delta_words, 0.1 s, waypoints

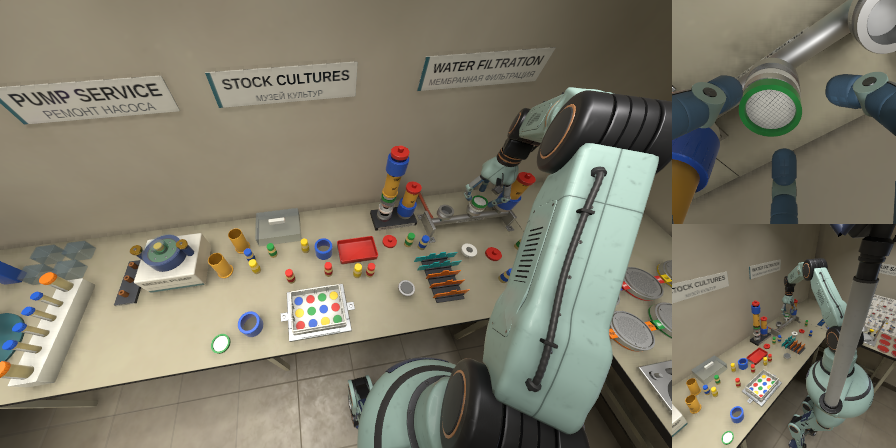R 472 605 543, 0 100 1, -56 -1 83, 58, tips 0 -37 146, 32 18 146, -32 19 146. Base. Head -9 54. Camera 770, 0 81 58, 100 0 0

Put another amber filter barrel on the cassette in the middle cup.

R left 50 up 10 near 20 cw 1 close 6t500502500i498499500m502499500 B500500500
